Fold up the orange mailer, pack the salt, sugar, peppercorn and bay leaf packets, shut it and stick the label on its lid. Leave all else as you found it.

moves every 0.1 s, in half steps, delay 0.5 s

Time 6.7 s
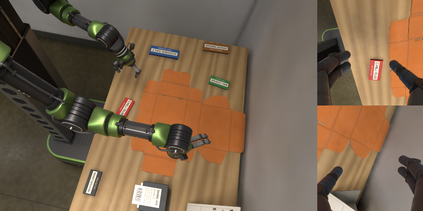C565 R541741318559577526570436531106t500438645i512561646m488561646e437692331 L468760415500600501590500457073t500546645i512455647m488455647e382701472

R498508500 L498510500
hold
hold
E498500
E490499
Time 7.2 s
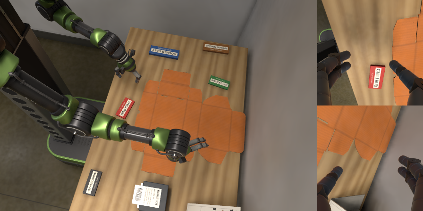C565 R541752318559577526570436531106t500438645i512561646m488561646e437703332 L468770415500600501590500457073t500546645i512455647m488455647e382712472

E480498
E478498
hold
hold
hold
hold
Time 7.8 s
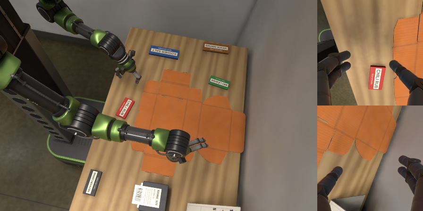C565 R541753318559577526570436531106t500438645i512561646m488561646e437705331 L468771415500600501590500457073t500546645i512455647m488455647e382715473

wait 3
L492506463t500501500i500499500m500499500
L486512423500498500500
L481518389
L479520378498498500500t500501500i500499500m500499500
L478520374498498500500
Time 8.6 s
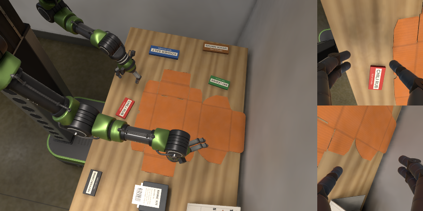C565 R541753318559577526570436531106t500438645i512561646m488561646e437705331 L468771415500600501590500457073t500546645i512455647m488455647e382715473

L478518382498498500500
L482512414
hold
hold
hold
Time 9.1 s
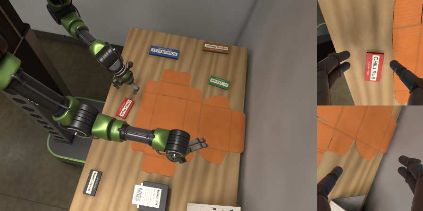C565 R541753318559577526570436531106t500438645i512561646m488561646e437705332 L466774398500600501591500457075t500547645i512455647m488455647e392717472

hold
L498526498
L497552495t500499500i500501500m500501500
L497572495t500495500i500504500m500504500
L497576496t500497500i500503500m500503500
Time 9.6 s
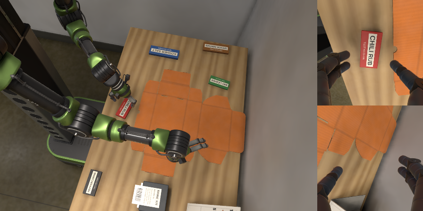C565 R541753318559577526570436531106t500438645i512561646m488561646e437705332 L464776385500600500591500458075t500547645i512454647m488454647e401720465

L498570498t500493500i500505500m500505500
L498558500t500485498i500512499m500512499
L498536500t500501500i500501500m500501500
L498518500t500504500i500498500m500498500
hold
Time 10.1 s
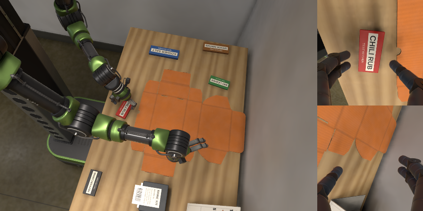C565 R541753318559577526570436531106t500438645i512561646m488561646e437705331 L463784384500600500591500458071t500545645i512456647m488456647e402720465

Lt500501500i500497500m500497500
Li500498501m500497501
Lt500496500i500502500m500502500
Lt500488499i500509500m500509500
Lt500481497i500515498m500515498
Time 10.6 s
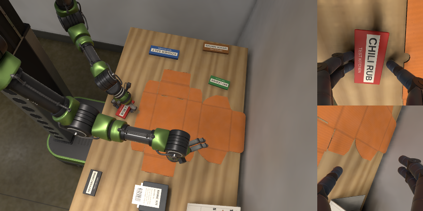C565 R541753318559577526570436531106t500438645i512561646m488561646e437705332 L464793384500600500591500458062t500541645i512462646m488462646e403720463

Lt500481496i500515498m500515498
Lt500486497i500515498m500515498
Lt500494499i500509499m500509499
Lt500495500i500508500m500508500
Lt500491499i500511499m500511499
Lt500482496i500517497m500517497
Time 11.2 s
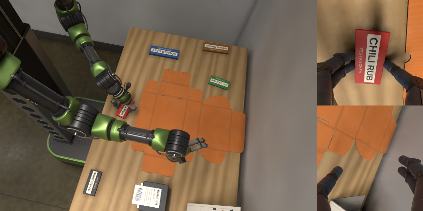C565 R541753318559577526570436531106t500438645i512561646m488561646e437705332 L463793384500600500591500458050t500533644i512465646m488466646e403720463

Lt500472491i500525494m500525494
Lt500471490i500526493m500526493
Lt500470490i500528493m500528493
Lt500471490
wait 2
L500482502
L502462508500498498500
L506448540500484498500
L512450577500466498500
L518466619500448500500
L524480644500438500500
L526490658500432500500
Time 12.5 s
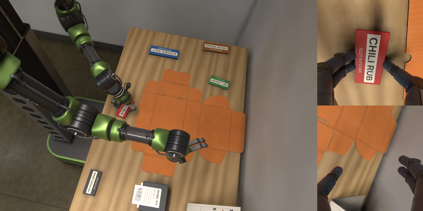C565 R541753318559577526570436531106t500438645i512561646m488561646e437705331 L463793384499600500591501458048t500532644i512467646m488467646e403720463

L527494662502430500500
L528496664502428500500
L528496664502428500500
L528496666502428498500
L528496666502428500500
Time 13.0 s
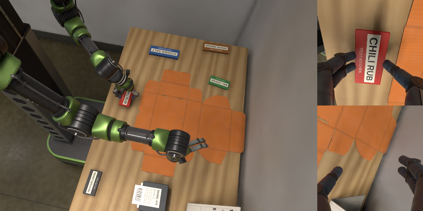C565 R541753318559577526570436531106t500438645i512561646m488561646e437705331 L466785399500600500598500481048t500532644i512467646m488467646e395718470

L528496666504428499500
L528496666504426499500
L528496666504426499500
L530496665504426499500
L528496666502428500500
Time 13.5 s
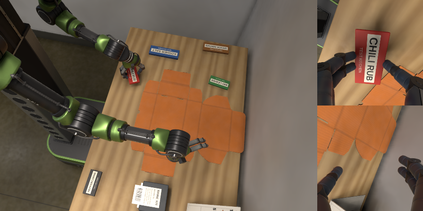C565 R541753318559577526570436531106t500438645i512561646m488561646e437705331 L472784432499600499595501530048t500532644i512467646m488467646e380715469

L530496665502428500500
L528498664502430500500
L528506656504434501500
L521528620504448501500
L514550577502466502500
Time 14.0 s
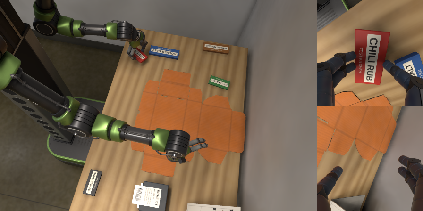C565 R541753318559577526570436531106t500438645i512561646m488561646e437705331 L478783466500600499568501573048t500532644i512467646m488467646e380716453

L506558538
L501550516
L499532504502498500500
hold
hold
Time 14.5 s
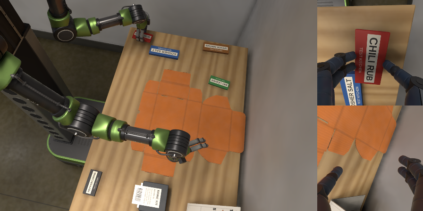C565 R541753318559577526570436531106t500438645i512561646m488561646e437705331 L483783495500600499531501595048t500532644i512467646m488467646e399720449

hold
hold
L500500500
hold
hold
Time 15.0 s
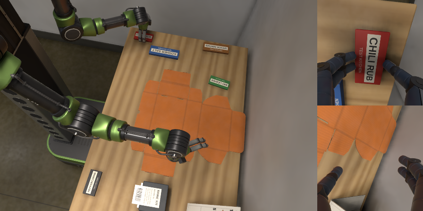C565 R541753318559577526570436531106t500438645i512561646m488561646e437705332 L485793502500600500520500598048t500532644i512467646m488467646e403721451

hold
L498498500500500500500
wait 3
R500534498 Lt500472491
R504572497 Lt500479494i500520495m500520495
R505602497 Lt500493499i500507499m500507499
R505604497 Lt500501500i500499500m500499500
R504576497 Lt500501500i500498500m500498500
R500542498500500500500 Li500499500m500499500
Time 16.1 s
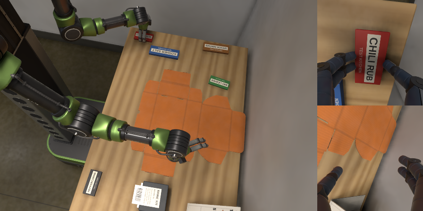C565 R541753318559577526570436531106t500438645i512561646m488561646e437705331 L485793502500600500520501598048t500532644i512467646m488467646e403721451

L498500500t500501500i500499500m500499500
Lt500501500i500498500m500498500
Lt500501500
Lt500504500i500496500m500495500
Lm500495500
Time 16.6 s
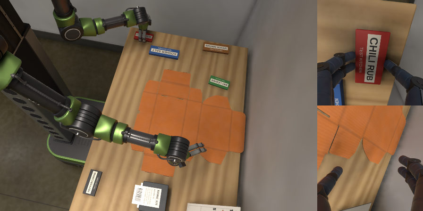C565 R542770318559577526570436531106t500438645i512561646m488561646e439704331 L485793502499600500520500598052t500535645i512465646m488465646e403721451

Lm500495500
Lt500502501m500496500
L498496500
L498480500t500501501
L498460498m500501500
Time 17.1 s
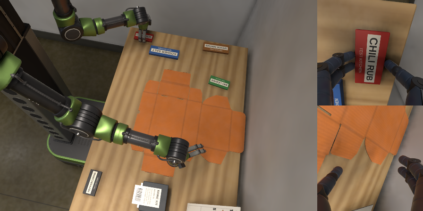C565 R542772317559577526570436531106t500438645i512561646m488561646e439704331 L485793502500600500520500598056t500536645i512463646m488463646e403721451

L498444498m500502500
L503438493500498498500t500503500i500498500m500500501
L531448463493490495500
L562464426486480491500t500504500i500496500m500497500
L589476396481472488500t500503500
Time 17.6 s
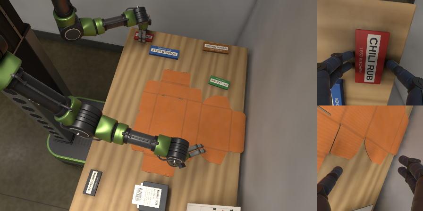C565 R542772318559577526570436531106t500438645i512561646m488561646e439704331 L485792502499600500520501598064t500540645i512461646m488458646e403721451

L599484384477468486500t500504500i500495500m500496500
L600484381476468484500t500504500
L600484379474468485500t500504500i500496500m500496500
L598484380474468485500t500504500i500496500m500496500
L600484379473468487500t500504500i500496500m500496500
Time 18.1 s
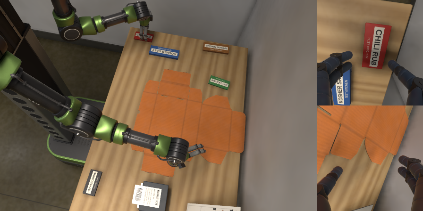C565 R542771317559577526570436531106t500438645i512561646m488561646e439704331 L489782497502600497516503599067t500543646i512459646m488458647e404721451

L600484379473466487500t500504500i500495500m500496500
L602484379471466490500t500504500i500496500m500496500
L600484379470464492500t500504500i500496500m500496500
L600484379466464495500t500504500i500496500m500495500
L600484379464462495500t500504500i500496500m500495500
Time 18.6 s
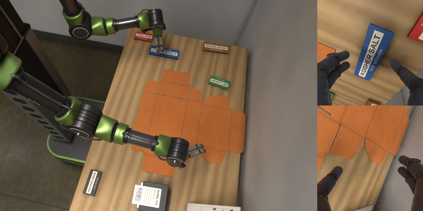C565 R542772318559577526570436531106t500438645i512561646m488561646e439704331 L508779475513598485497516599077t500548646i512454646m488454647e416720454

L600484381465462497500t500504500i500495500m500496500
L598484382465462497500t500504500i500495500m500496500
L598484382465464497500t500505500i500495500m500496500
L598484380465464497500i500496500m500496500
L595484386467464497500t500503500
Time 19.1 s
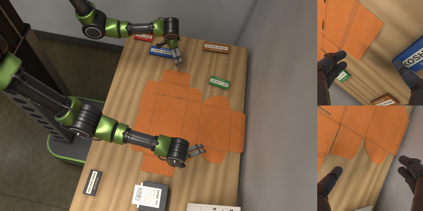C565 R542772317559577526570436531106t500438645i512561646m488561646e439704331 L531776448527591470473537589089t500554646i512447647m488447647e434717452

L567486419475474497500
L536490456
hold
hold
hold
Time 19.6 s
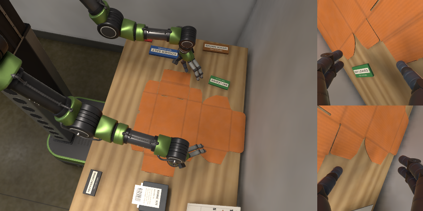C565 R542772317559577526570436531106t500438645i512561646m488561646e439704331 L552773423539582457453557568102t500560646i512441647m488441647e453710447

L498498502500500500500
R498514502 L498516502
R499542504 L499544504
R497560505 L497560505
R497556505 L497558505
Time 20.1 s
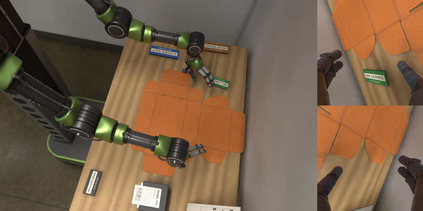C565 R542771317559577526570436531106t500438645i512561646m488561646e439704331 L561771412544577454447564555104t500562646i512440647m488440647e460705444

R496542503 L496544503
R496532503 L496532501
R496522501 L496520501
L496512501
R498506500
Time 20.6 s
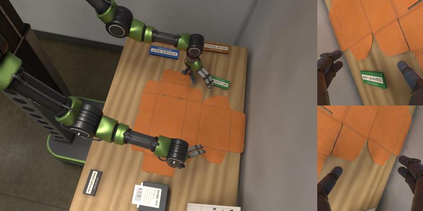C565 R542777318559577526570436531106t500438645i512561646m488561646e440703331 L561777413544577454447564555105t500562646i512440647m488440647e462704444

Lt500502499
hold
Lt500504499
R496504501t500497500 L496504499
R484500503 L484500501
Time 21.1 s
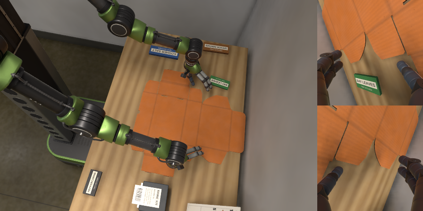C565 R542783318559577526570436531105t500439645i512561646m488561646e442701330 L561783413544577454447564555103t500560646i512440647m488440647e464702443

R467498507 L467498507t500505499
R444498514 L443498512
R424498520t500495499 L426498519t500506499
R413498524 L415498522
R411498524 L411500522
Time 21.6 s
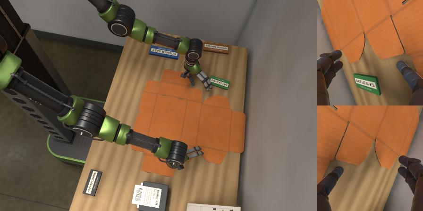C565 R542783318558577526571436531104t500440645i512561646m488561646e443701330 L561783413544577454447564556102t500560646i512440647m488440647e465702443

R411500524t500496499 L411500522
R411500524 L411502522
R411502522 L411502522
R411502522t500498499 L411502522
R409502523 L409502523
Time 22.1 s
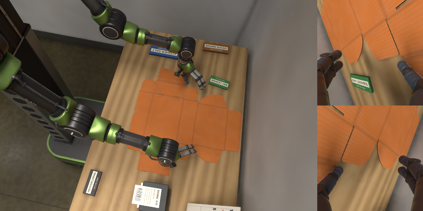C565 R532783321559577526570436531105t500438646i512561646m488561646e430710333 L551783416545577454447564556105t500562645i512440647m488440647e452710446

R409500525 L411502522
R409500525t500498500 L409502523t500502500
R411500524 L411502524
R411500524t500499500 L411502524
R411500524 L411502524
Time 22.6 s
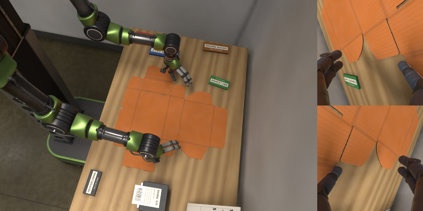C565 R515783325559577526570436531107t500437645i512561646m488561646e412717338 L534783420545577454447564555106t500563645i512440647m488440647e433717449

R409500525 L411500522
R409500525 L409500523500502500500
R411500524500502500500t500499500 L409502523
R411500524 L411502522t500503499
R415500522 L415502522
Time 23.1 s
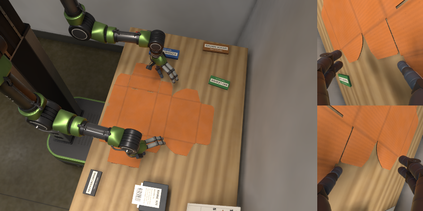C565 R498783330559577526570436531106t500438646i512561646m488561646e394720343 L517783425545577454447564555104t500562646i512440647m488440647e416721452

R419500521 L419502521
R430500516 L430500516
R444500514 L442500514
R465500509 L461500508t500504499
R484498503 L482498502
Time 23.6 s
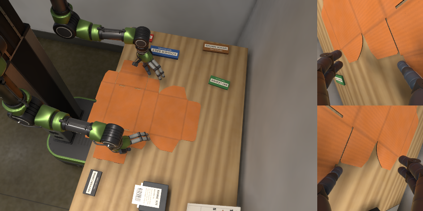C565 R480783334559577525570436531106t500438646i512561646m488561646e376720348 L499783429544577454448564556104t500562646i512440647m488440647e398720454

R506484491 L504486491t500503499
R525466481 L525468481
R542438477t500500499 L541438479t500499500
R549420482t500501500 L549420482t500497501
R538432488 L538432488
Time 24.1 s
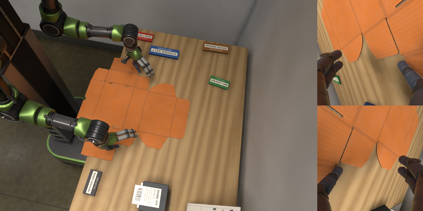C565 R467783338559577525570436531106t500438646i512561646m488561646e364718351 L486783432544577454448564556105t500562645i512440647m488440647e386718455

hold
R506484499 L506484499
L498494500
hold
hold
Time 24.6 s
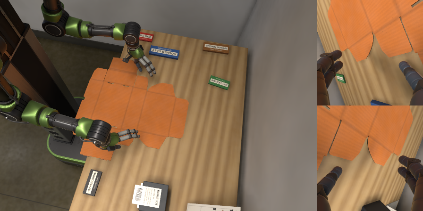C565 R471775335559577525570436530106t500437645i512561646m488561646e368719350 L491775430544577454447564556107t500564645i512440647m488440647e390719455

B496500500
B486500500
B471500500
B457501500
B446501500
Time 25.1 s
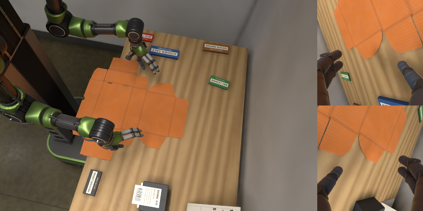C565 R474770334559577525570436531106t500438645i512561646m488561646e371719350 L494770429544577454447564556105t500562646i512440647m488440647e393719455

B441501500
B440501499
B444501499
B452501500
B464500500
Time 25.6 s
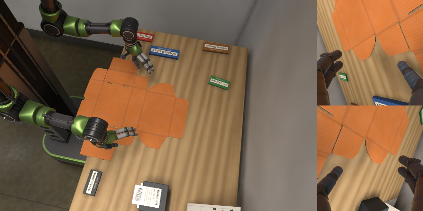C565 R465771336558577525571436530106t500438645i512561646m488561646e360719352 L484771431544577454447564556105t500562646i512440647m488440647e381719457

B478500500
hold
hold
hold
hold
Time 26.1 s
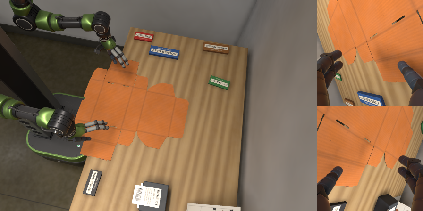C565 R434770343559577525570436530106t500438645i512561646m488561646e332719358 L453770437544576453448564556105t500562646i512440647m488440647e353719464

hold
hold
hold
hold
hold
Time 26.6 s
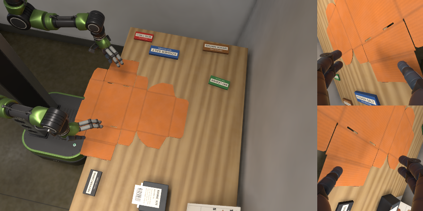C565 R430770344559577525571436530106t500438645i512561646m488561646e326719359 L449770438544577453447564556105t500562646i512440647m488440647e348719465

hold
hold
hold
R489508545493482485500t500503500i500497500m500497500 L536502499491506494500t500498500i500502500m500501500
R480516590486462472500t500506501i500495501m500495501 L579504496481512486500t500496500i500503500
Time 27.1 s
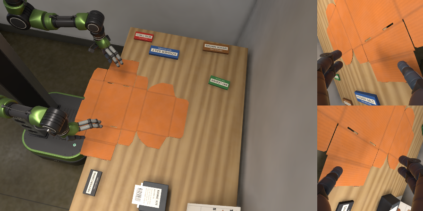C565 R429770344559577525570436530106t500438645i512561646m488561646e326719359 L449770438544577453448564556105t500562646i512440647m488440647e348719465

R469526627482448461500t500503500i500496500m500496500 L614506497474516481500t500485501i500511501m500510501
R466526640478442455500t500505501i500495501m500495501 L624506497471518477500t500495500i500505500m500503500
R463526645480440453500t500515501i500488501m500488501 L626506496471518477500t500497500i500504500m500503500
R459526647480440453500t500504500i500496500m500496500 L626506496471518477500t500499499i500503499m500502499
R454528644480442455500t500502499i500497499m500497499 L625506494471518477500
